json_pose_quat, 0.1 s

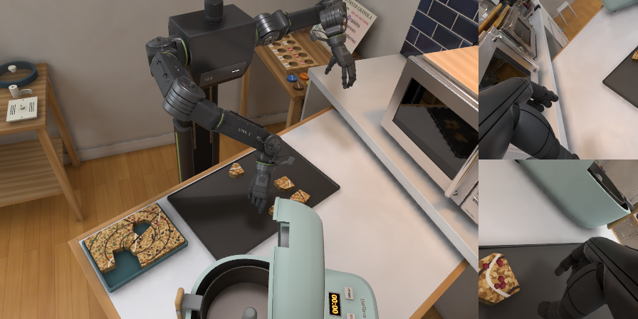R 587 -121 60, -1 -1 -100, 71 -70 0, 24, tips 13 14 105, 13 65 106, 6 36 62, -8 34 56, -18 33 50. L 401 301 296, 0 -1 -100, -100 0 0, 81, tips 13 10 103, 18 -89 104, 3 -90 105, -11 -90 102, -24 -88 86. Base. Camera 1141 -608 991, -58 40 -71, 53 85 5
{"right": {"position": [0.587, -0.121, 0.060], "rotation": [0.001, 0.922, 0.386, -0.004], "gripper": 0.024, "thumb": [0.013, 0.014, 0.105], "index": [0.013, 0.065, 0.106], "middle": [0.006, 0.036, 0.062], "ring": [-0.008, 0.034, 0.056], "little": [-0.018, 0.033, 0.050]}, "left": {"position": [0.401, 0.301, 0.296], "rotation": [0.002, 0.708, -0.706, 0.003], "gripper": 0.081, "thumb": [0.013, 0.010, 0.103], "index": [0.018, -0.089, 0.104], "middle": [0.003, -0.090, 0.105], "ring": [-0.011, -0.090, 0.102], "little": [-0.024, -0.088, 0.086]}, "base": [0.000, 0.000, 0.000]}

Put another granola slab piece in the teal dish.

{"right": {"position": [0.608, -0.073, 0.055], "rotation": [0.001, 0.940, 0.342, 0.000], "index": [0.013, 0.066, 0.106], "ring": [-0.008, 0.034, 0.055], "little": [-0.017, 0.033, 0.050]}, "left": {"rotation": [0.003, 0.708, -0.707, 0.003]}}
